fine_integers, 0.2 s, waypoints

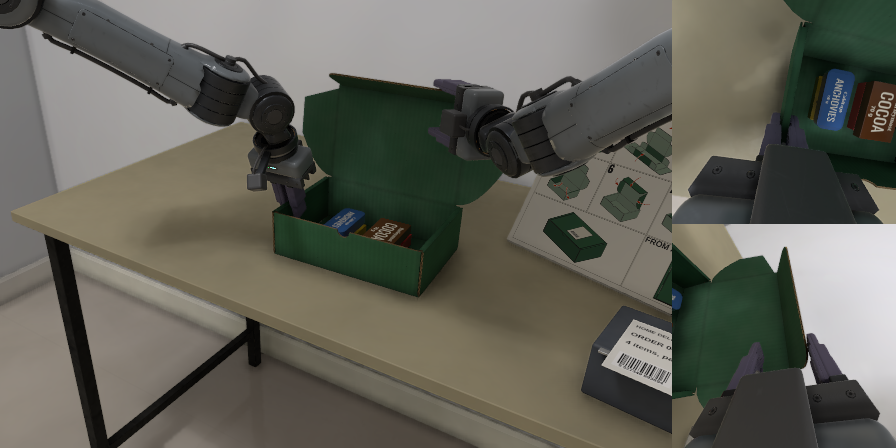R 356 -80 253, 67 74 -7, 9 1 100, 63. L 272 139 66, 34 0 -94, 0 -100 0, 13. Base. Camera -539 -381 522, 79 42 -45, 48 -88 2
35575,-8008,25287,7782,18593,17821,6278,27187,13916,6605,30938,78,5432,1263,0,0,0

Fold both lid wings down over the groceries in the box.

33340,-8098,26287,8758,19166,17850,6439,27197,13902,6605,30979,125,5345,5263,32,18,-4
